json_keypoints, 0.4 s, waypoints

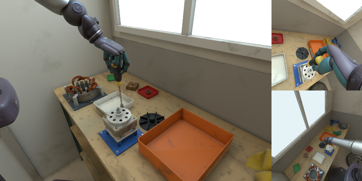R 505 -157 1121, -1 1 -100, 72 -69 -1, 24, tips 14 28 124, 23 65 125, 6 68 125, -10 43 56, -22 42 51. Base. Camera 221 -652 1360, 51 69 -51, 78 -62 -5
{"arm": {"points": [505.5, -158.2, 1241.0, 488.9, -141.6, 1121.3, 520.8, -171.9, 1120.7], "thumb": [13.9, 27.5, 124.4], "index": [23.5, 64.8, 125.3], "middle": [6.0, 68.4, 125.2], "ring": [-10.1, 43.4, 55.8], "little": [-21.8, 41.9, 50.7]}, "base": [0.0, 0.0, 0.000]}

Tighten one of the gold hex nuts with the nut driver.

{"arm": {"points": [506.3, -158.1, 1241.5, 505.0, -142.5, 1121.6, 506.3, -172.8, 1121.5], "thumb": [18.8, 63.6, 109.3], "index": [20.8, 47.2, 119.2], "middle": [5.6, 49.4, 117.4], "ring": [-10.2, 43.7, 55.5], "little": [-21.3, 41.7, 51.2]}, "base": [0.0, -0.8, 0.000]}
